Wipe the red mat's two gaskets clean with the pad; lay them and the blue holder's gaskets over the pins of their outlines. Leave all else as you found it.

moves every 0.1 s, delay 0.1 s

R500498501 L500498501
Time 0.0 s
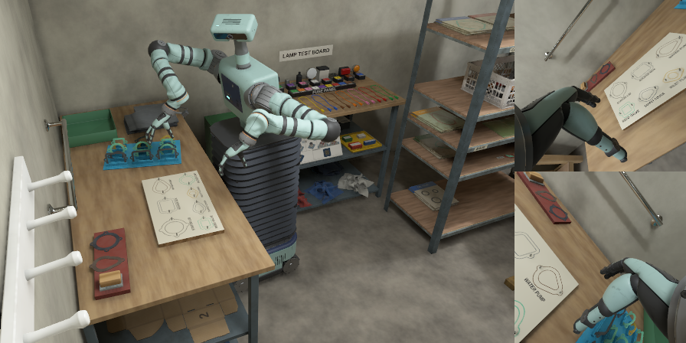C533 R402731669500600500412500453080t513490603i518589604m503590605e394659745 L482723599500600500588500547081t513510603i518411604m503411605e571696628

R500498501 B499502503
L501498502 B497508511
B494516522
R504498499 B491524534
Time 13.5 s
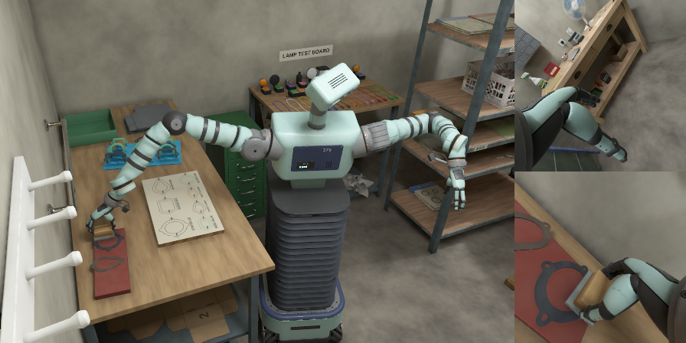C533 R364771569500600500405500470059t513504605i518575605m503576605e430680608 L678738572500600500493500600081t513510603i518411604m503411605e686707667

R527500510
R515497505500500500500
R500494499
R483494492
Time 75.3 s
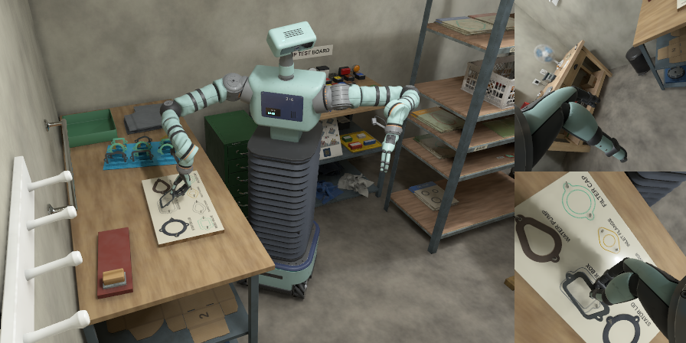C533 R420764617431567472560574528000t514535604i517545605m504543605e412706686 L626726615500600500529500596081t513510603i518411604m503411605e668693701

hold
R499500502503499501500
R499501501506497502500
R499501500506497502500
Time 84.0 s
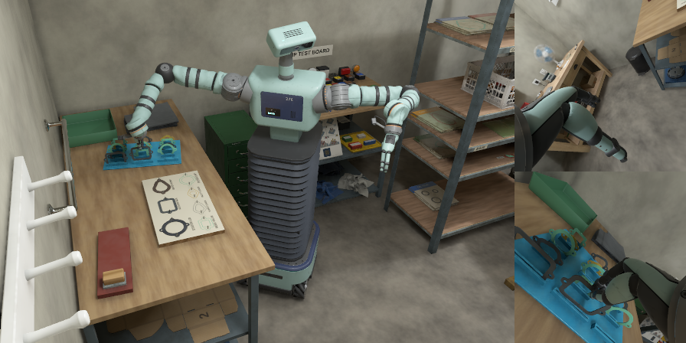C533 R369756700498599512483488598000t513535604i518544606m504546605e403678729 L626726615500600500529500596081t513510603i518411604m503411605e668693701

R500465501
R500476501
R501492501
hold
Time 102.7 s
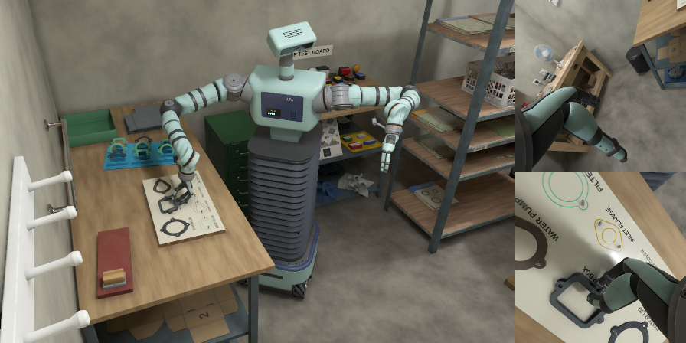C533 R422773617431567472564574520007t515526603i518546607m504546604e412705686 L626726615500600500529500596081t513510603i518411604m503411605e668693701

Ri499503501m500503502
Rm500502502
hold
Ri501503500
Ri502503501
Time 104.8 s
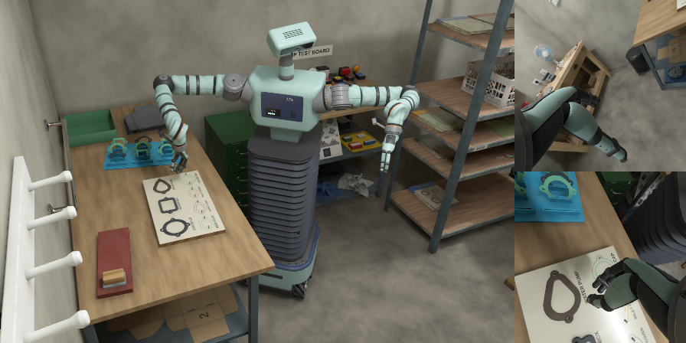C533 R415758655459587472553548570012t513527604i518551605m504552606e402685714 L626726615500600500529500596081t513510603i518411604m503411605e668693701

R488496534511487495500
R488496534510487495500
R487496535510486495500
R488495535510486495500
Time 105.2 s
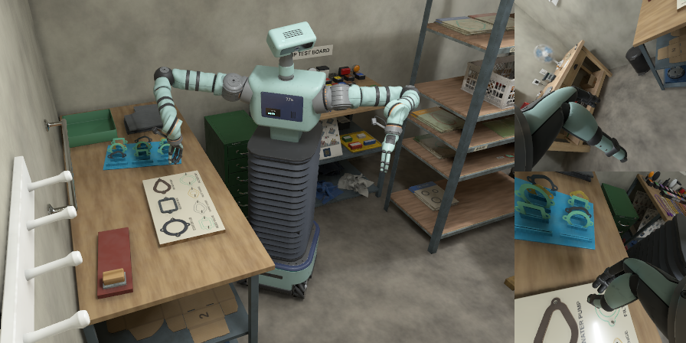C533 R411757670472593478540532586012t513527604i518551605m504552606e402680723 L626726615500600500529500596081t513510603i518411604m503411605e668693701

R488495534510487495500
R488496533510486495500
R488496534510486496500
R488495534510486496500
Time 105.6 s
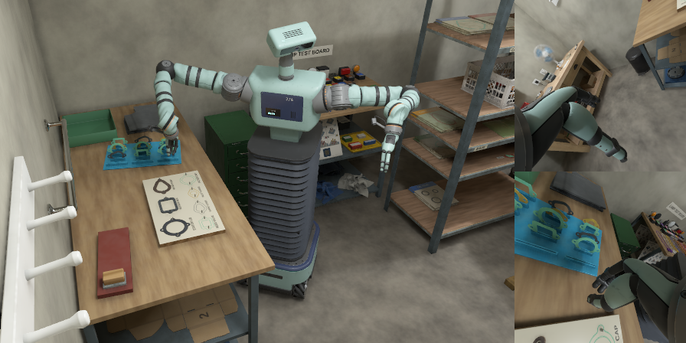C533 R406755686483598487522517596012t513527604i518551605m504552606e403676731 L626726615500600500529500596081t513510603i518411604m503411605e668693701

R488496534511487495500
R488496534511487495500
R488497534510486495500
R489498533509486496500
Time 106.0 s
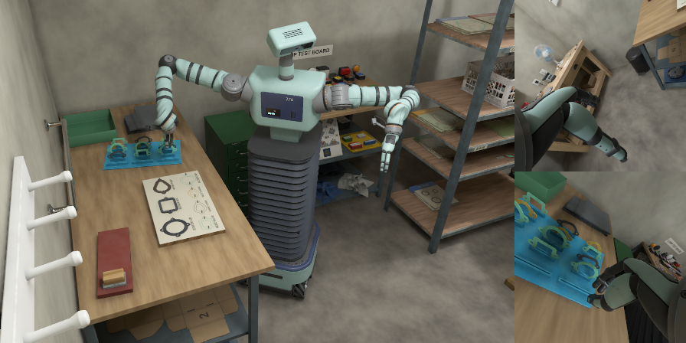C533 R402754699491600498505502600012t513527604i518551605m504552606e405673736 L626726615500600500529500596081t513510603i518411604m503411605e668693701

R489500531509487496500
R490504529508490496500
R492508525506492497500
R494511518504495499500
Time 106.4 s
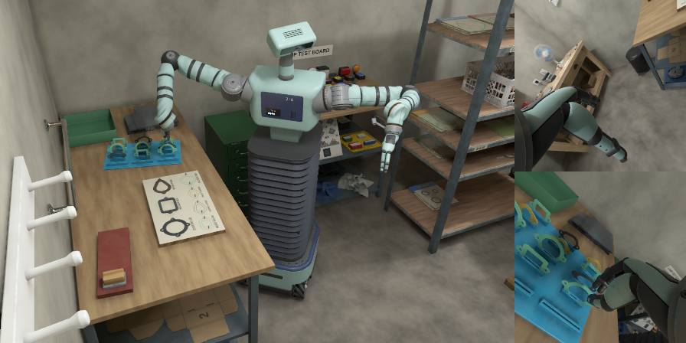C533 R397756714498599510485490598012t513527604i518551605m504552606e407670742 L626726615500600500529500596081t513510603i518411604m503411605e668693701

R497513511502498500500
R499508505
hold
hold
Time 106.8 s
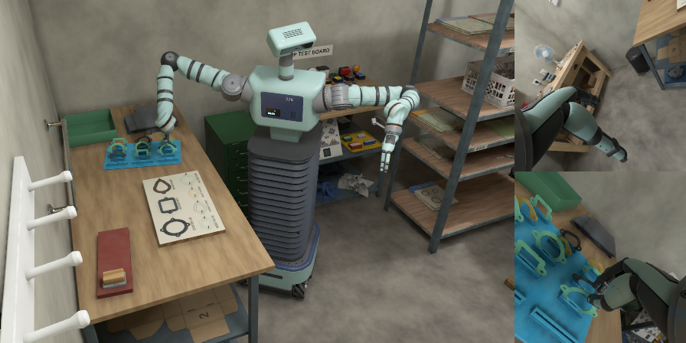C533 R396760717498599512484488598012t513527604i518551605m504552606e407671742 L626726615500600500529500596081t513510603i518411604m503411605e668693701

hold
hold
hold
R501499500
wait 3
R500504501t500505500i500494500m500494499
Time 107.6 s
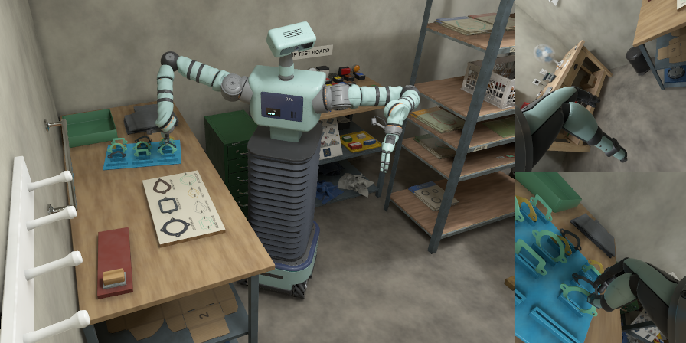C533 R397760716498599512484488598012t513527604i518551605m504552606e407671742 L626726615500600500529500596081t513510603i518411604m503411605e668693701

R499509500500499500500
R499507500i500494500m500494500
Rt500505500i500494499m500495500
Rm500495500
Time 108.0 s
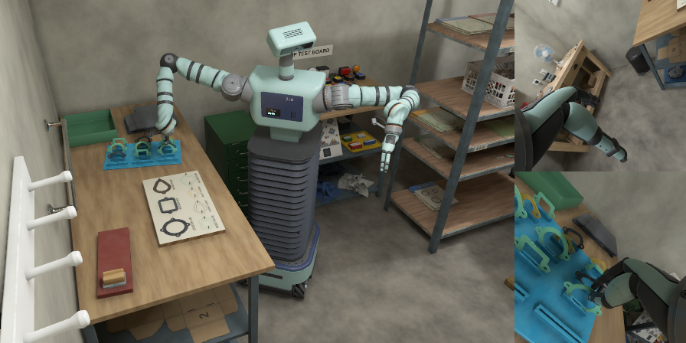C533 R396763716498599512483488598001t513531604i518546606m504546605e406673740 L626726615500600500529500596081t513510603i518411604m503411605e668693701

Rt499505500
Rt500504498i499497499m500499499
R500498501t501510496i499494498m500498498
R500494501t501514494i499491496m500496497
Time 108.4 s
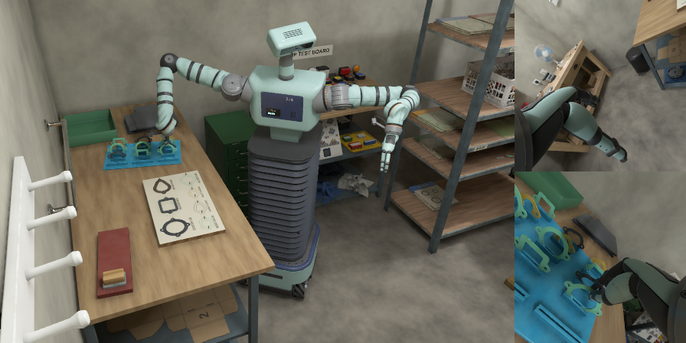C533 R396763716498599512483488598000t513533605i518544605m504544606e406672740 L626726615500600500529500596081t513510603i518411604m503411605e668693701

R500489501t501513495
R500483501i499490496m500495498
R501477501
R501469501
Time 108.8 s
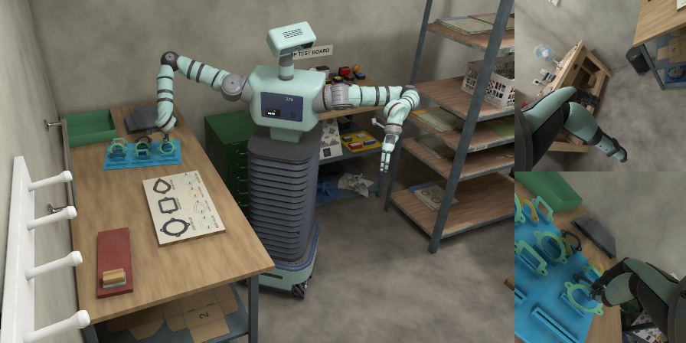C533 R396757716498599512483488598000t513534604i518543605m503544605e408669743 L626726615500600500529500596081t513510603i518411604m503411605e668693701

R500466501e508490516
R500477501
hold
hold
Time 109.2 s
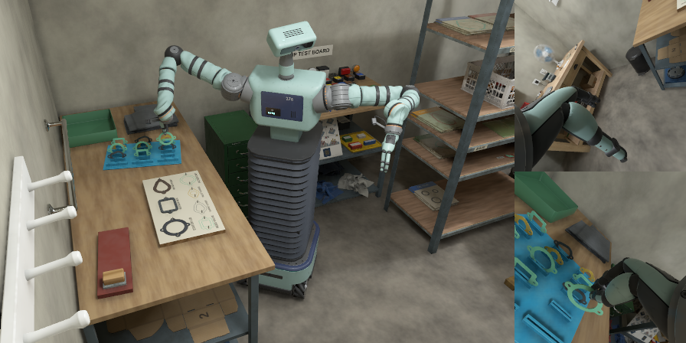C533 R396747716498599512483488598000t513534604i518543605m503543605e410666748 L626726615500600500529500596081t513510603i518411604m503411605e668693701

R500499500
R501499499500499499500
R505500491497492495500
R509502481494485491500
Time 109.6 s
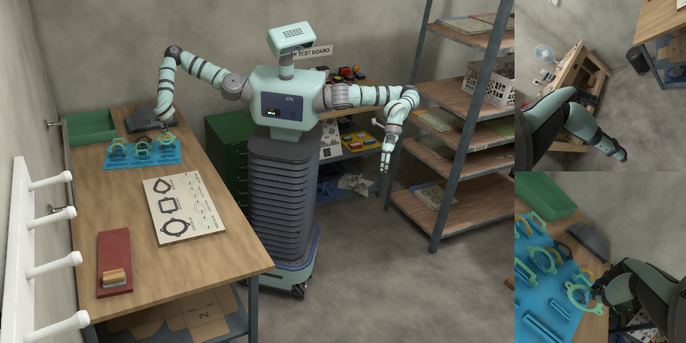C533 R397747715499599511480489597000t513534604i518543605m503543605e410666747 L626726615500600500529500596081t513510603i518411604m503411605e668693701

R512504473492478487500
R514505469491473484500
R515506467490472483500
R514506467489472483500
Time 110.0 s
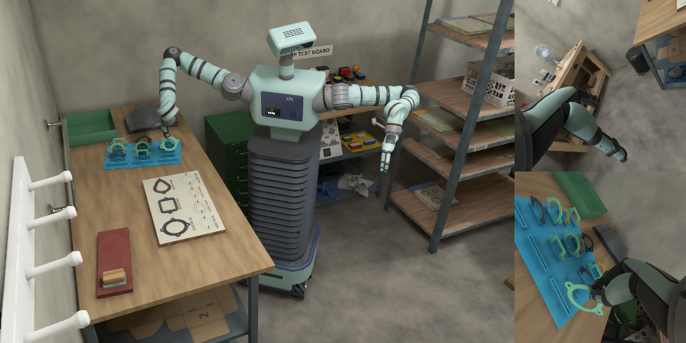C533 R402749702518598502447508585000t513534604i518543605m503543605e409668745 L626726615500600500529500596081t513510603i518411604m503411605e668693701

R514506466489471483500
R515505466489471483500
R515505466489472483500
R515506465489472482500
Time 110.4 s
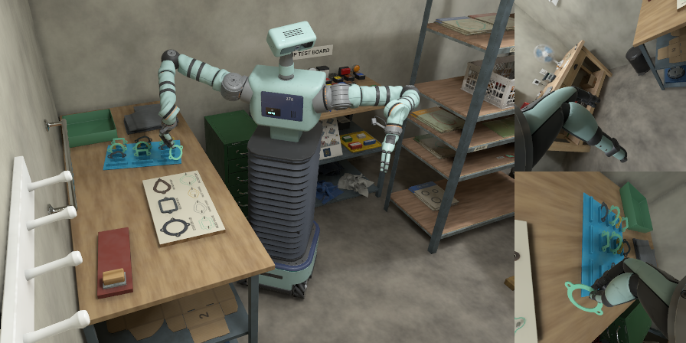C533 R409752687542591500422536552000t513534604i518543605m503543605e406670740 L626726615500600500529500596081t513510603i518411604m503411605e668693701

R515507465489471482500
R514507465489472483500
R514508466490473484500
R514510468490473484500
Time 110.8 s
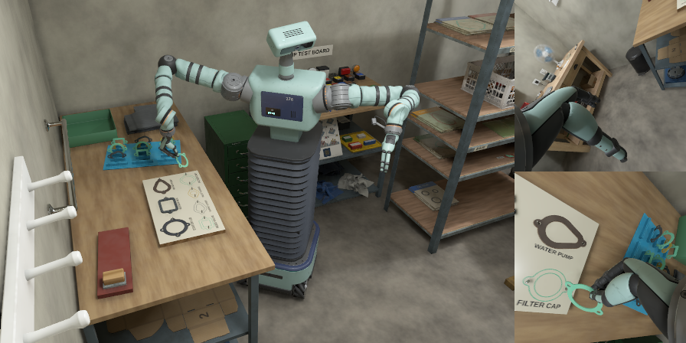C533 R415755673560579508421559514000t513534604i518543605m503543605e404674734 L626726615500600500529500596081t513510603i518411604m503411605e668693701

R512514473491478486500
R510517479493484490500
R506516487496491494500
R502514494498497498500
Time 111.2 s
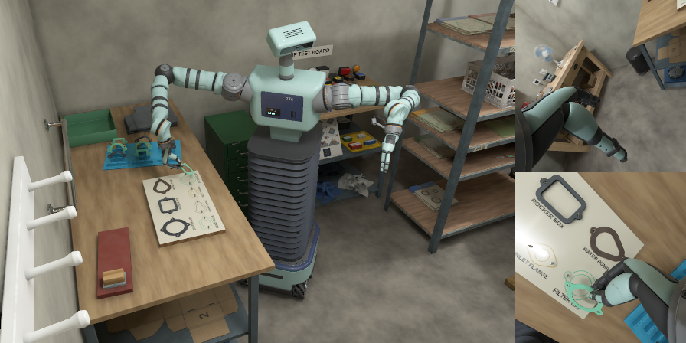C533 R421762660571567522436574479000t513534604i518543605m503543605e402682722 L626726615500600500529500596081t513510603i518411604m503411605e668693701

R501508499e500503495
Re501497497
hold
R500498501500500500500
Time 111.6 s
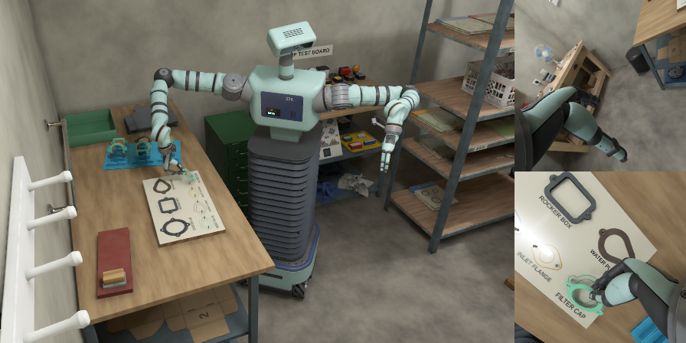C533 R422766659571567522437574478000t513534604i518543605m503543605e402682721 L626726615500600500529500596081t513510603i518411604m503411605e668693701

hold
hold
R498506500
R497513499
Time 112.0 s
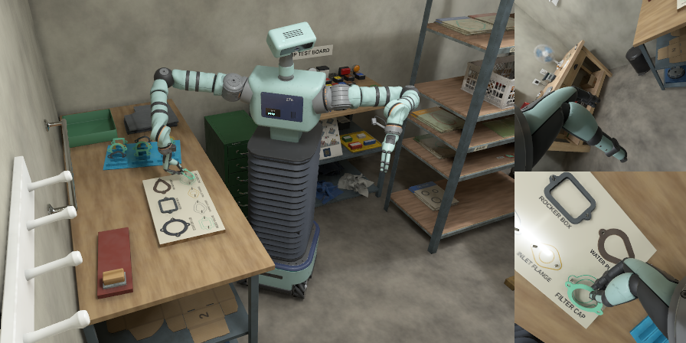C533 R421765659571567522437574478000t513534604i518543605m503543605e402682721 L626726615500600500529500596081t513510603i518411604m503411605e668693701

R497514499499499500500
R497512499
R498509500
R499506501
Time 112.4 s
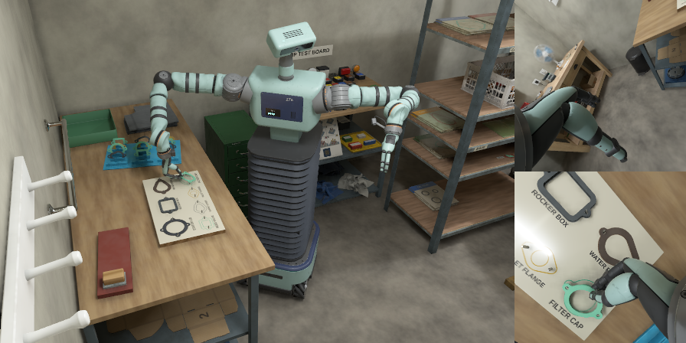C533 R420771658571567522437575477000t513534604i518543605m503544605e401685718 L626726615500600500529500596081t513510603i518411604m503411605e668693701

hold
R500500501
hold
hold
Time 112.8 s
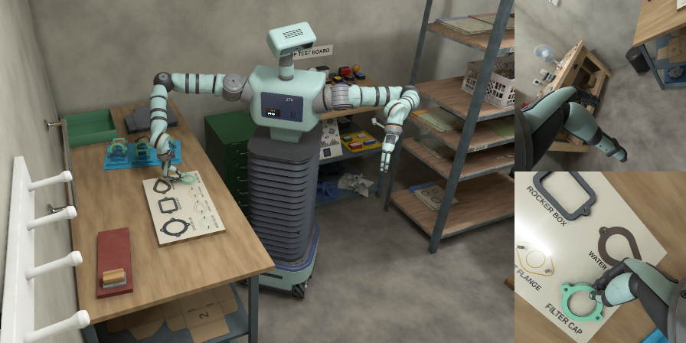C533 R420773658571567522437574477000t513534604i518543606m503544606e401686718 L626726615500600500529500596081t513510603i518411604m503411605e668693701

Rt500497500i500503501m500504500
Rt500497499
Rt501498499i500503501
Rt501498499i499503501m500504501
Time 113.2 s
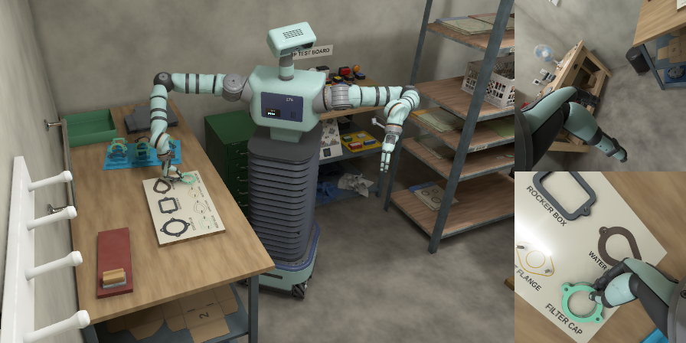C533 R420773658571567522437574477001t513531604i518546607m503544605e401686718 L626726615500600500529500596081t513510603i518411604m503411605e668693701

Rt501496499i500503500m500505501
Rt499494500i500503500m500506502
Rt498496501i501503501m499507503
Ri501503501
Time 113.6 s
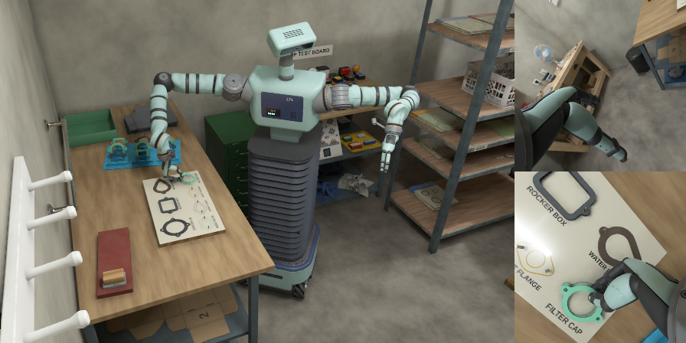C533 R420773658571567522437574477006t513527603i517547607m503545604e401686718 L626726615500600500529500596081t513510603i518411604m503411605e668693701

Rm499507503
Ri500503501m499507503
Ri500503501m499507503
hold
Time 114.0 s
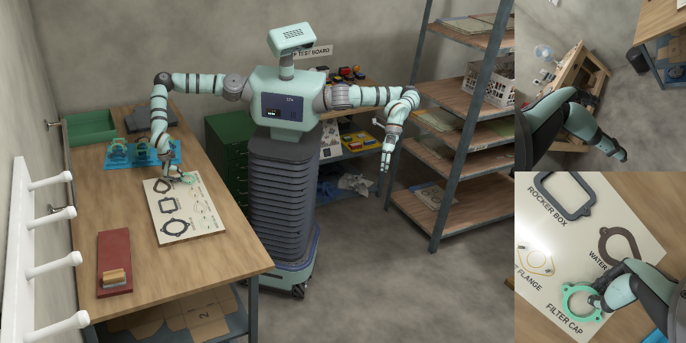C533 R420773658571567522437574477009t512526604i518549607m503546606e401686718 L626726615500600500529500596081t513510603i518411604m503411605e668693701

R499500501m500505502
R496498500i500501500m500502500
R492495498t500499500i500499500m500500499
R488489496t500498500i500501500m500501499
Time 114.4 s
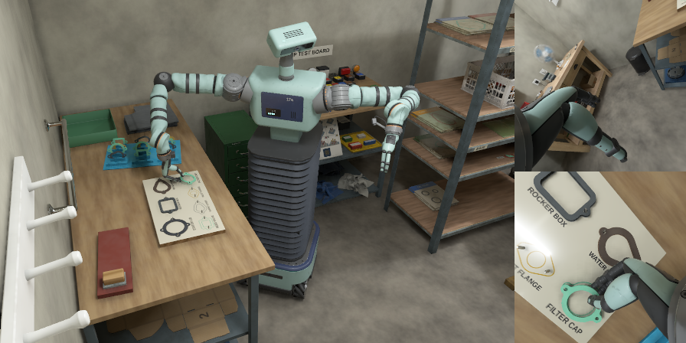C533 R419773658571567522437574477010t512526604i518551608m503547606e401686718 L626726615500600500529500596081t513510603i518411604m503411605e668693701

R485483498501502501500t500497500i500503499m500504499
R480484512504511506500t501499500i500506499
R476488526507520512500t501501500i500505499
R474490533509525515500t501503500i500501498
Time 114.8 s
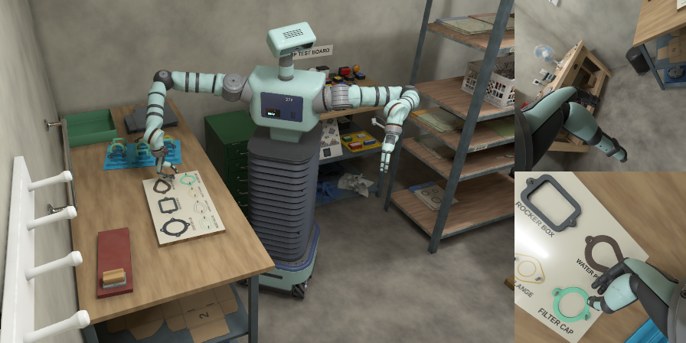C533 R411767660569570517430571488015t512524604i518553607m503551605e402681723 L626726615500600500529500596081t513510603i518411604m503411605e668693701

R473491534510527516500i500498499
R473492534510528517500m501500500
R473492533510528517500i500499500
R473492533510528517500
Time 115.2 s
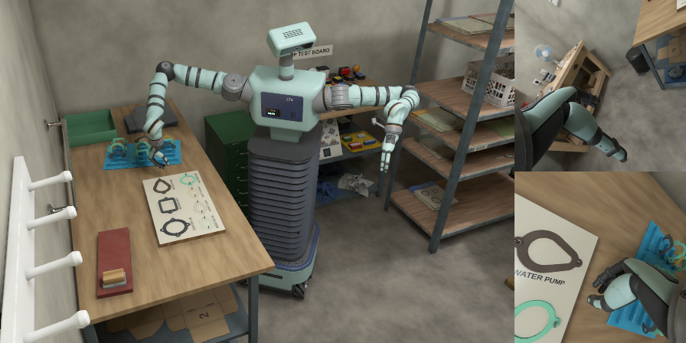C533 R399764675554584503419551529013t513527604i518553606m503552605e403676732 L626726615500600500529500596081t513510603i518411604m503411605e668693701

R473492533510528517500
R474492533511528517500
R474492533511528517500i500499500
R474493532510528517500
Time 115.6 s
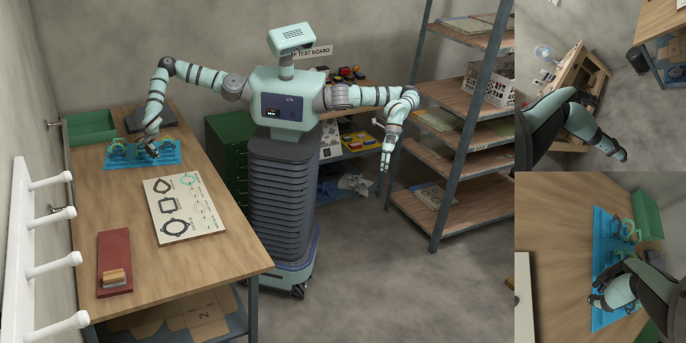C533 R388762687534594498428528564012t513527604i518552606m504552605e404674735 L626726615500600500529500596081t513510603i518411604m503411605e668693701

R473493532510528517500
R474494531510528516500
R475497530510526515500
R478503526508521513500
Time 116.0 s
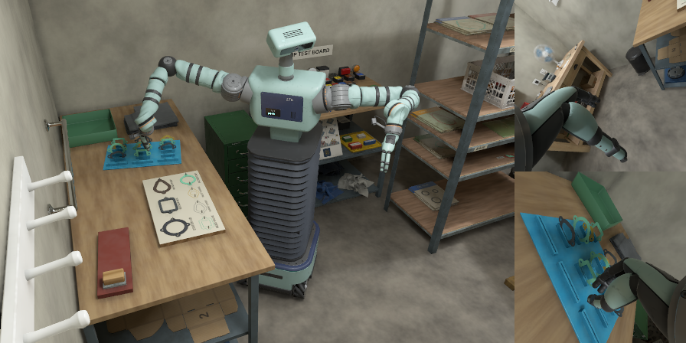C533 R374759703508600505463499593012t513527604i518551606m504552605e404675736 L626726615500600500529500596081t513510603i518411604m503411605e668693701

R483508520506515510500
R489511514504508506500
R495512507501503502500
R499507503
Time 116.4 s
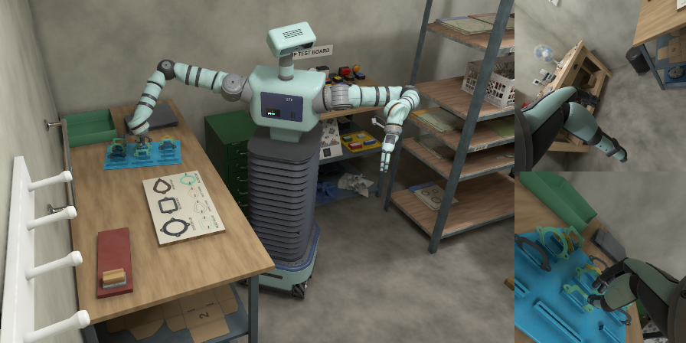C533 R368763711498599512483488598012t513527604i518551606m504552605e403679733 L626726615500600500529500596081t513510603i518411604m503411605e668693701

hold
hold
R501505500t500502500i500496500m500498500
R502511500501499500500t500504500i500494500m500496500
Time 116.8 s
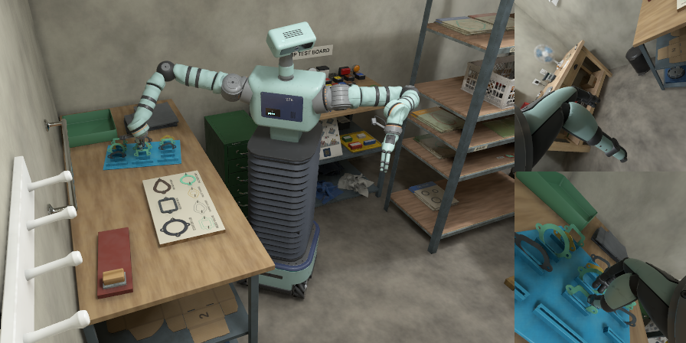C533 R367765712498599512483488598012t513527604i518551606m504552605e403679733 L626726615500600500529500596081t513510603i518411604m503411605e668693701

R501508501m500496500
Rt500504500i500494499m500496500
Rt500504500i500495499m500496500
Rt500504500i500496500m500496500
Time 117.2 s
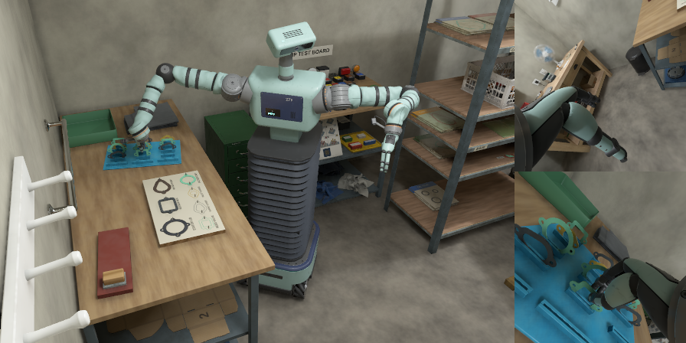C533 R368768712498599513482487598002t513531604i518544605m504547605e402681731 L626726615500600500529500596081t513510603i518411604m503411605e668693701

Rt500499500i500499500m500495500
R501498500t500503499i499498499m500500499
R501494500t501508497i499494497m500500499
R500489501t501514495i499494497m500499498
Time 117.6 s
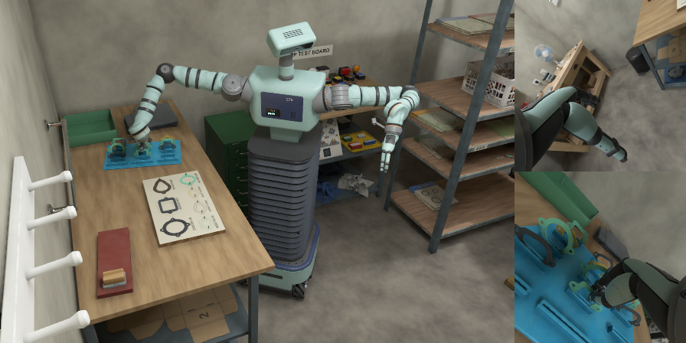C533 R368768711498599513482487598000t513531605i518542605m504544605e402680732 L626726615500600500529500596081t513510603i518411604m503411605e668693701

R500482501t501514495i499494497
R501476501t501515495i499493497m500497499
R501469501
R501466501t503514495m500496499
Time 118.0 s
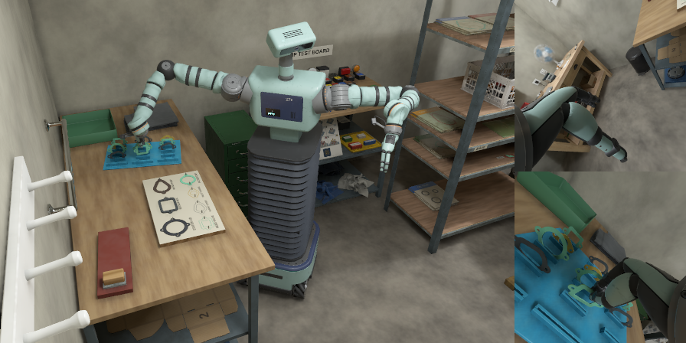C533 R368759711498599513482487598000t512532604i517540605m504544604e404676736 L626726615500600500529500596081t513510603i518411604m503411605e668693701

R500477501
hold
R500498500
hold
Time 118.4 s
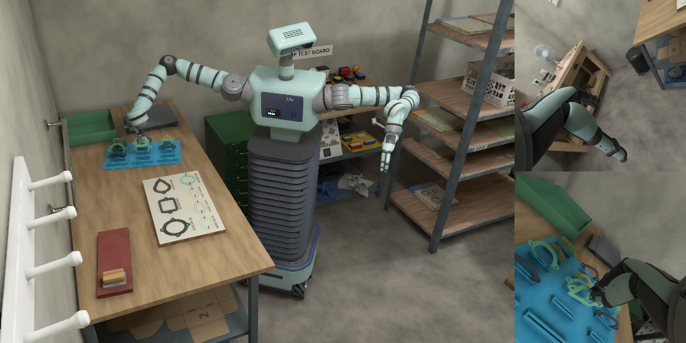C533 R368752712498599513482487598000t512532604i517540605m504544605e405674737 L626726615500600500529500596081t513510603i518411604m503411605e668693701

R502499499499501500500
R511500489497504501500
R520500477495507502500
R527500468493510503500
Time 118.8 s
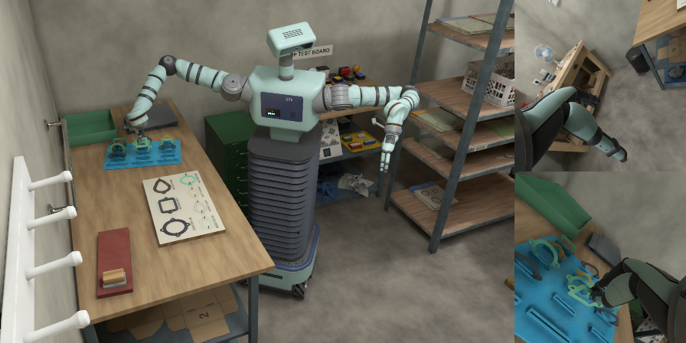C533 R371752708497599510487490599000t512532604i517540605m504544605e404674736 L626726615500600500529500596081t513510603i518411604m503411605e668693701

R531501463491513504500
R532502461490515504500
R533501461490515503500e497505481
R533501461489514503500i500495498m500496498e498504481
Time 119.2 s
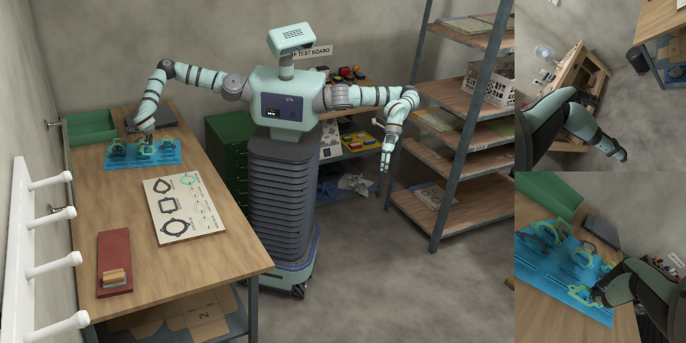C533 R384753690492600498507503600000t512532604i517540605m504544605e403677729 L626726615500600500529500596081t513510603i518411604m503411605e668693701

R533501461489514503500
R533502461490515503500
R533502460490515504500
R533502460489515504500
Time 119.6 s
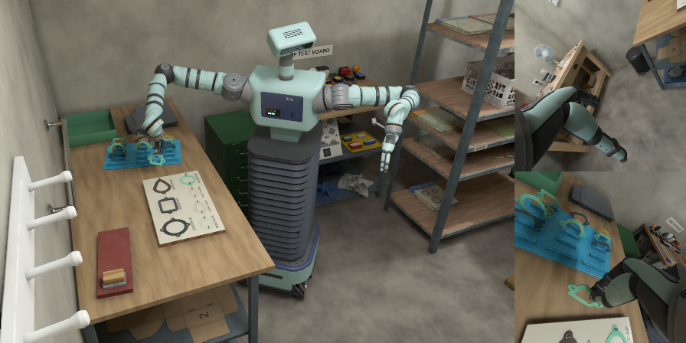C533 R397754672484598486527518594000t512532604i517540605m503544605e402681720 L626726615500600500529500596081t513510603i518411604m503411605e668693701

R533501461489514503500
R533501461489514503500
R533502460489515503500
R533502460489515503500
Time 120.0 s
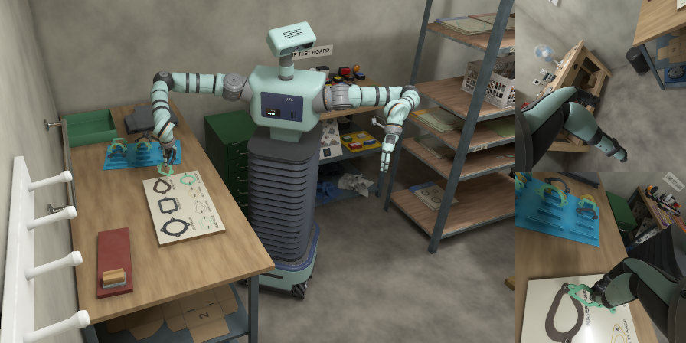C533 R411755653473593476545534582000t512532604i517540605m503544605e402686709 L626726615500600500529500596081t513510603i518411604m503411605e668693701

R533502460489514504500
R533502460490514504500
R533502460489514503500
R533502460489514503500
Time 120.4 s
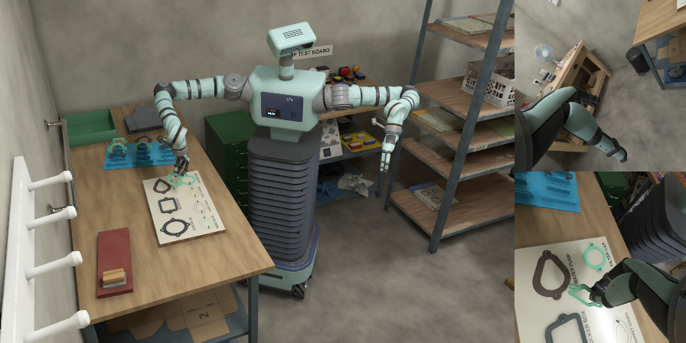C533 R425756635462587470559548565000t512532604i517540605m503544605e406693695 L626726615500600500529500596081t513510603i518411604m503411605e668693701

R533502460489515504500
R533502460489515504500i500496498m500495497
R533502460489514504500
R533502460489514504500
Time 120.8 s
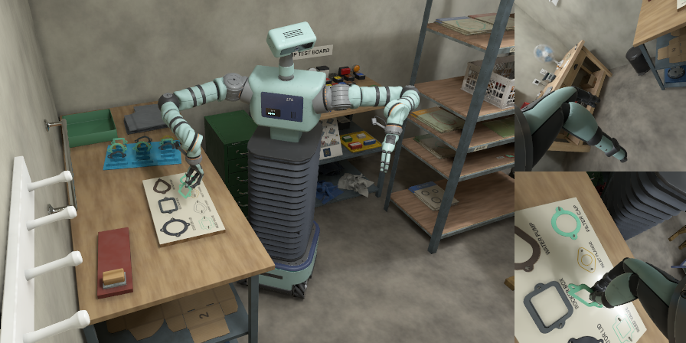C533 R439757616449580467568560542000t512532604i517540605m503543604e415699680 L626726615500600500529500596081t513510603i518411604m503411605e668693701

R533502460489514504500
R532503461489514504500
R530504462490513503500
R526509467491510503500
